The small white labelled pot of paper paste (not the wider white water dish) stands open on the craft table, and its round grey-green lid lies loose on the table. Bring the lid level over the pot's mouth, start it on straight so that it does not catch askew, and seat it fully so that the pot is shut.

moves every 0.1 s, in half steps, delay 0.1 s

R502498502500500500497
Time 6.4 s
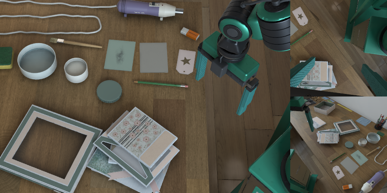C559 R552760407500600500568500427128e644655374

R485500512
R463502525500502500492
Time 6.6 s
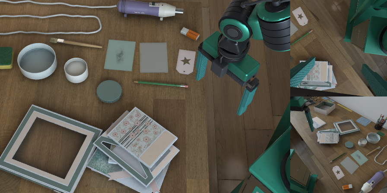C559 R552760407500600500568500427128e644655374

R439506539498502500500
R418510551498502502489
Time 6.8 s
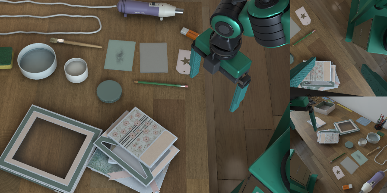C559 R546760410500600500568500426120e639654375

R409514559498502502500
R407516559499502504496
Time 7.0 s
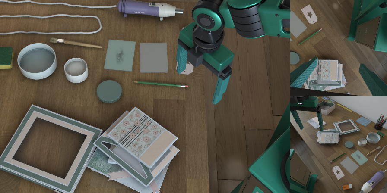C559 R534762418500600499567499426115e622653378

R405518557499502504500
R407522557501504504495
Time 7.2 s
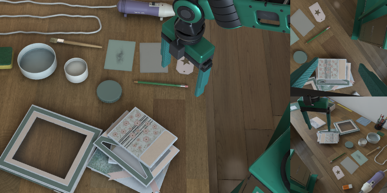C559 R526764422499600498567499425111e615653379

R407526559501504504500
R409530557499502504495
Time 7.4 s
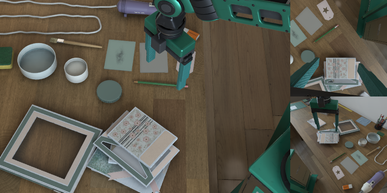C559 R516766428498600498565500424106e603655382

R411536555498502502500
R413542554498504502500
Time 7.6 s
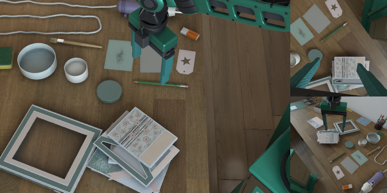C559 R506770434498600498565500424101e591657385

R416550552499504504500
R420560549
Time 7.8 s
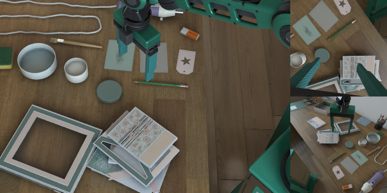C559 R496775440498600497564499423101e580662390

R429570542499502504500
R439582539499504504500
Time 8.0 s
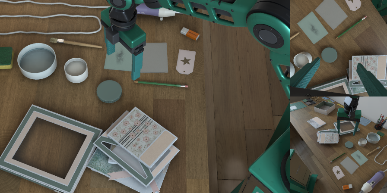C559 R488782445497600497563499423101e570667395

R452586531
R470578518501502504500
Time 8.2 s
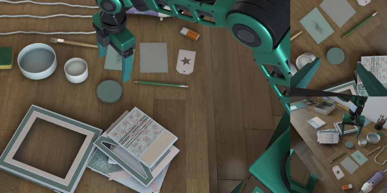C559 R482791449496600496562499422101e562673400

R485564510501502504500e461532511
R495548505
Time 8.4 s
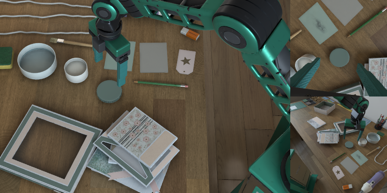C559 R479800450496600496562499421101e556678403

R500530502
hold
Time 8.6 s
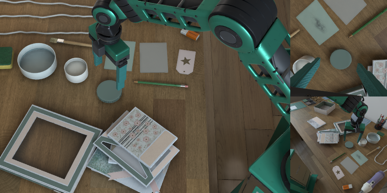C559 R478805450495600496562500421101e555680405

hold
R500498502
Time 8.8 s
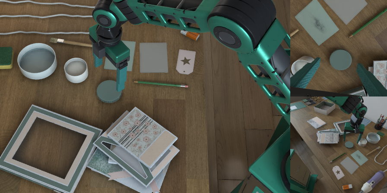C559 R479805450495600496562500421101e554680405

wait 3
R502498502
hold
hold
R502502502
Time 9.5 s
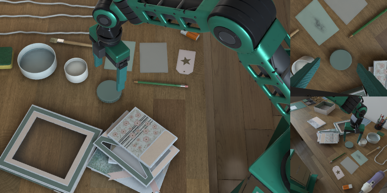C559 R479805450495600496562500421101e554680405

R499518496
R496536488498500500500
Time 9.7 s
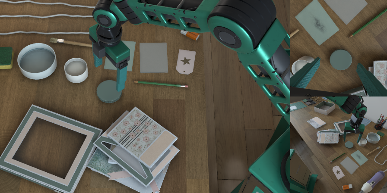C559 R479805450495600496562500421101e554680405

R496548484
R498552488
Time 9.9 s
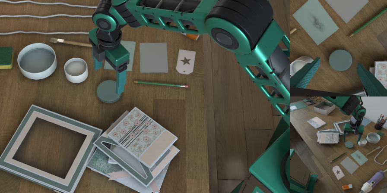C559 R478809449495600496562500421101e552681405

R499548492
R500536498
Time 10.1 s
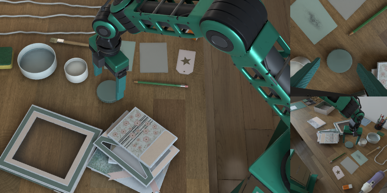C559 R478815448495600495562499421101e550684405

R502524500
R502516500
